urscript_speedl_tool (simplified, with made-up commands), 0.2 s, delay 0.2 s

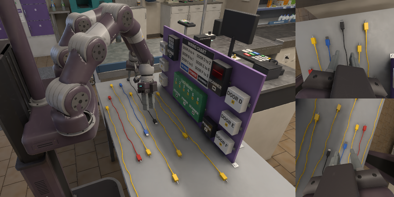R 3 545 757, 5 91 -41, -63 -29 -72, 34. L -109 599 1197, -13 95 30, 99 11 8, 34. Base. Camera 1537, 0 55 84, 100 0 0

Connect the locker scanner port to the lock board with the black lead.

right: speedl(in_tool([-0.077, -0.101, 0.047, 0.13, 0.08, 0.69]), a=5)
right: rq_move(162)
left: speedl(in_tool([0.155, -0.034, 0.069, 0.00, 0.16, -0.49]), a=5)
left: rq_move(163)
set_base([0.000, 0.000, 0.00])
